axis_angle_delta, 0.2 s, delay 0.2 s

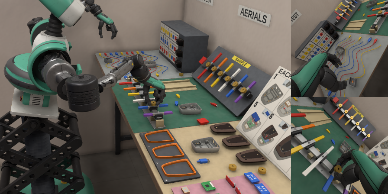R 462 -222 74, 0 0 -100, 98 20 0, 17, tips 15 32 124, 24 64 125, 6 64 125, -10 43 56, -22 42 51. L 398 500 174, 0 1 -100, -90 43 0, 50, tips 15 -14 125, 24 -79 125, 7 -80 125, -10 -40 66, -21 -39 59. Base. Camera 64 -1384 670, 27 86 -42, 96 -28 4

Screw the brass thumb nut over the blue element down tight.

right position: 0.2 0.1 0.0; rotation: 0.00 0.00 -1.00 50.7; gripper: 0.3; thumb: 0.2 1.8 -0.6; index: -0.1 -0.8 -0.3; middle: 0.0 -0.9 -0.3; ring: 0.0 0.0 0.0; little: 0.0 0.0 0.0
left position: 0.0 0.0 0.0; gripper: 5.0; thumb: 0.0 0.1 0.0; middle: 0.0 0.0 0.0; ring: 0.0 0.0 0.0; little: 0.0 0.0 0.0
base: 0.0 0.0 0.0
